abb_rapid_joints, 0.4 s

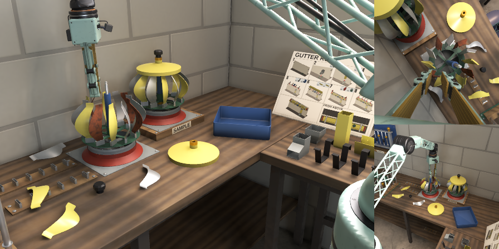R joints 2 56 59 -2 67 -51, 1029 -41 1007, -3 -3 -100, -77 64 1, 33. Torso joints 149. Base. Camera -42 624 1371, 64 -67 -38, -73 -69 -1
MoveAbsJ [1.8,56.0,58.8,-1.7,66.8,-51.1], vmax, fine, tool0;
g_MoveTo 33.1;
Set_torso [148.7];
Set_base [0.0,0.0,0.0];

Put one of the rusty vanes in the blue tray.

MoveAbsJ [1.8,56.2,59.2,-1.7,66.1,-51.1], vmax, fine, tool0;
